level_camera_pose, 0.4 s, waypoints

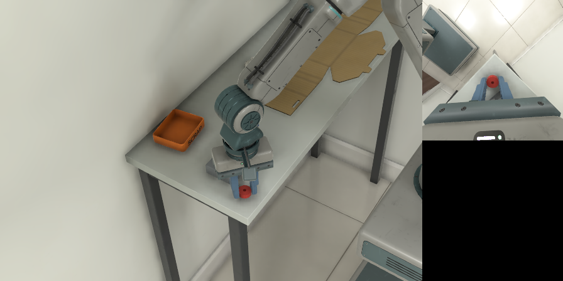R -6 937 784, 0 100 0, -98 0 -22, 26. Camera 961, -6 71 70, 100 8 0
R498734446500600500402500478026

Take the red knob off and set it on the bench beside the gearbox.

R499736446500600500403500478000
